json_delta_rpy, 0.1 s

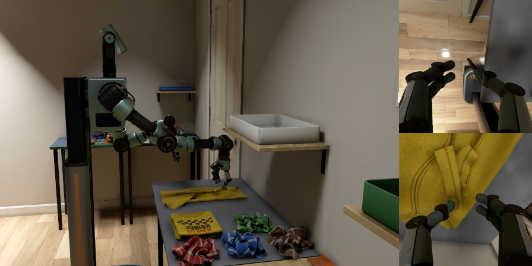R 615 -49 814, 0 23 -97, -51 84 20, 35, tips 0 -27 145, 12 25 147, -12 26 147. L 422 264 876, 17 -7 -98, 0 -100 7, 35, tips 0 27 145, 12 -26 146, -12 -25 146. Base. Camera 136 -1798 1413, 20 96 -18, 98 -20 1

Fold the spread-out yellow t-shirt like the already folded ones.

{"right": {"position": {"x": -9.6, "y": -8.9, "z": 6.7}, "rotation": {"roll": 0.7, "pitch": 0.1, "yaw": -1.0}}}
